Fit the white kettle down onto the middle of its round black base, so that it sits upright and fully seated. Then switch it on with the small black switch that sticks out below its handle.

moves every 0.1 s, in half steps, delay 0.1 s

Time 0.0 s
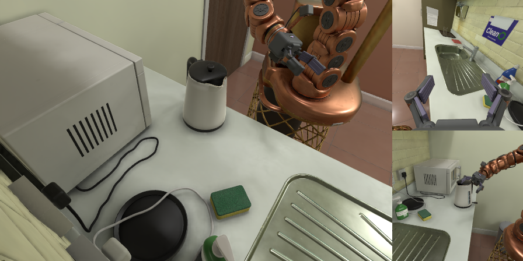C548 R576581375546519414419470450096e572541475

hold
R492504493502504499500
R477508484504510498500
R460516470507520497500
R443524458510530493491
R434528453512534492500
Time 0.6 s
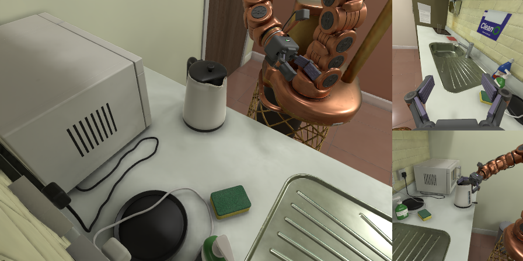C548 R568584369536522409412475459093e570542472

R429528451515536493485
R429528451515536493500
R431530450514538492486
R430532453514538492500
R428530454515538493485
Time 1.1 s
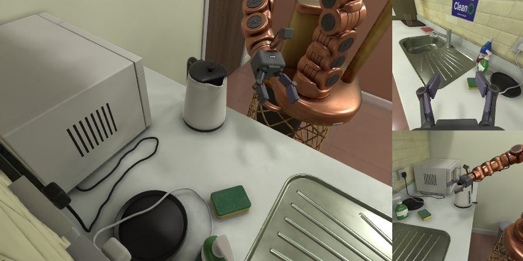C548 R550592356510531406402485485069e566543463

R426530455513538494500
R426532455513538494487
R425534457514538492500
R426534459514538492485
R428534458514538492500
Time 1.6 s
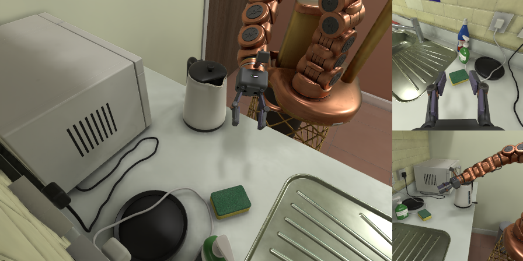C548 R531600345484543411401492514048e562544449

R426536459514538492485
R423538463514538492500
R424542464514536492486
R425542466511536491500
R426542468509536491500
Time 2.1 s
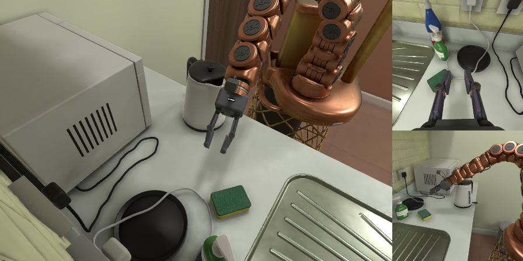C548 R511610335463555425410498543024e559542425

R435542473510532493500
R448532478508526494500
R459528482506522495500
R459524483505520496500
R464524484505518496500e509514432
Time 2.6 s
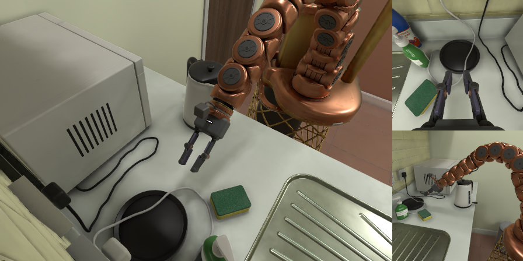C548 R498619329452563439421499562024e561542401

R469524486503516497500e507520444
R473520488502514499500e512522448
R475522489504514498500e513526448
R474522488503514497500
R478522486502512495500
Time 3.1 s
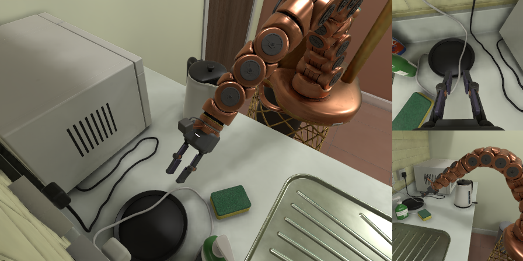C548 R491625325447566447429499570024e564547389

R482522489503510497500
R488514492502508499500
hold
hold
R499498498
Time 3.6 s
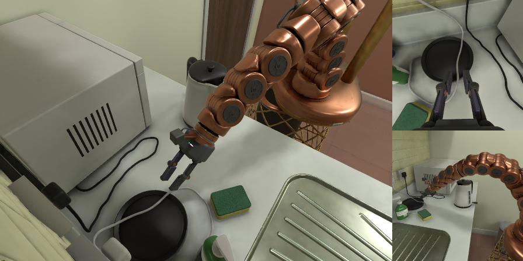C548 R488629323445568452434500575024e566554381

hold
R500500500
hold
hold
R496506495
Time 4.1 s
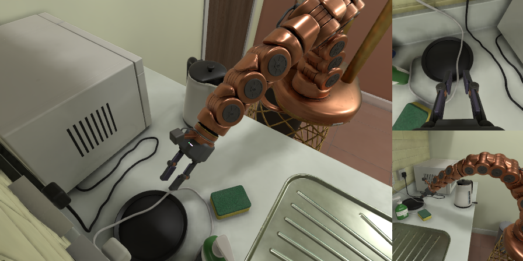C548 R488629323445568452434500575024e566554382

R491514491
R486524484499498498500
R485528481499498498500
R481534482
R483534482500498500500
